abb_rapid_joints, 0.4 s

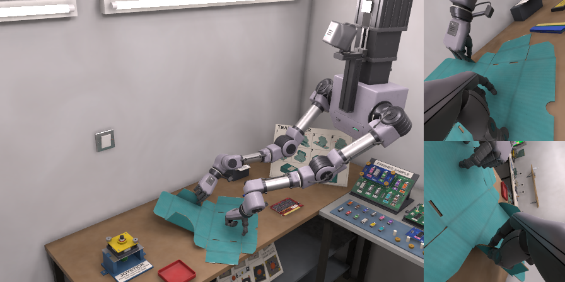R joints 38 -5 51 16 -42 -78, 734 -193 65, 52 -30 -80, 51 86 0, 0, tips 15 41 123, 21 52 125, 5 43 65, -12 41 57, -27 39 53. L joints 45 -14 35 24 -63 -68, 624 20 15, 0 0 -100, -36 93 0, 45, tips 15 -6 122, 24 -88 123, 5 -44 75, -11 -40 67, -27 -37 59. Torso joints 590. Base. Camera 1307 1398 1119, -34 -85 -40, -93 36 2
T_ROB_R: MoveAbsJ [38.1,-5.3,51.3,16.1,-42.1,-78.0], vmax, fine, tool0;
T_ROB_R: g_MoveTo 0.0;
T_ROB_R: Set_thumb [14.7,40.7,123.1];
T_ROB_R: Set_index [20.8,52.1,125.5];
T_ROB_R: Set_middle [5.0,43.5,64.6];
T_ROB_R: Set_ring [-11.6,41.0,56.7];
T_ROB_R: Set_little [-27.4,38.6,52.7];
T_ROB_L: MoveAbsJ [45.4,-14.3,34.8,24.4,-63.5,-68.1], vmax, fine, tool0;
T_ROB_L: g_MoveTo 44.9;
T_ROB_L: Set_thumb [14.9,-6.0,121.6];
T_ROB_L: Set_index [24.3,-88.2,123.3];
T_ROB_L: Set_middle [5.0,-43.7,74.6];
T_ROB_L: Set_ring [-11.3,-40.1,66.6];
T_ROB_L: Set_little [-27.0,-37.2,59.3];
Set_torso [590.3];
Set_base [0.0,0.0,0.0];

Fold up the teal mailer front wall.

T_ROB_R: MoveAbsJ [31.6,-7.8,69.7,11.8,-57.5,-72.0], vmax, fine, tool0;
T_ROB_R: Set_thumb [18.7,65.1,112.3];
T_ROB_R: Set_index [18.8,24.0,109.4];
T_ROB_R: Set_middle [5.0,44.5,63.2];
T_ROB_R: Set_ring [-11.4,41.1,56.5];
T_ROB_R: Set_little [-27.3,39.4,51.1];
T_ROB_L: MoveAbsJ [43.5,-14.5,35.2,23.0,-62.4,-67.6], vmax, fine, tool0;
T_ROB_L: g_MoveTo 46.7;
T_ROB_L: Set_thumb [19.9,-2.9,121.7];
T_ROB_L: Set_index [24.3,-87.4,124.1];
T_ROB_L: Set_middle [5.0,-43.7,74.0];
T_ROB_L: Set_ring [-11.3,-40.8,66.1];
T_ROB_L: Set_little [-26.9,-37.3,59.2];
Set_base [0.1,0.0,0.0];
